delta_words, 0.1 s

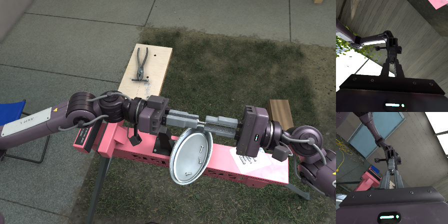R 70 509 251, -97 0 23, 14 -81 57, 12. L 30 509 259, 97 0 -23, 20 53 83, 12. Camera 878, -5 87 49, 100 6 0

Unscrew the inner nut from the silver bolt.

R left 1 near 2 tipaway 28 tipright 7 close 12 L up 1 near 1 tipnear 29 tipleft 7 close 12
